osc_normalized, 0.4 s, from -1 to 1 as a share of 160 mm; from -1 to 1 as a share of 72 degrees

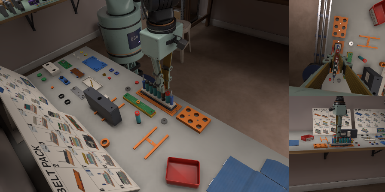R 684 -348 106, 0 0 -100, 1 -100 0, 17. Base. Camera 1051 -761 606, -54 46 -71, 71 70 -9

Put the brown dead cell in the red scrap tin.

[0.006, -0.008, 0.433, -0.002, -0.003, 0.000, 0.87, 0.000, 0.000, 0.000]
